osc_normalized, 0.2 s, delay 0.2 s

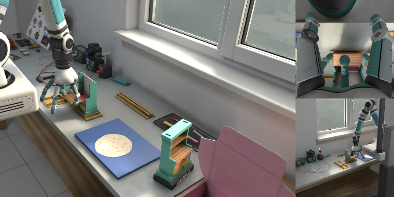R 350 156 860, 0 0 -100, 78 62 0, 109, tips 0 -100 142, 92 -30 144, 40 52 147, 13 -17 94, -42 -11 147. Base. Camera -51 -873 1461, 56 68 -47, 80 -60 7

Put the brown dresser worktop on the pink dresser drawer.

[0.003, -0.008, 0.001, 0.029, -0.001, 0.028, -0.20, 0.000, 0.000, 0.000, 0.000, 0.000, 0.000, 0.000, 0.000, 0.000, 0.000, 0.000, 0.000, 0.000, 0.000, 0.000, 0.000, 0.000, 0.000]
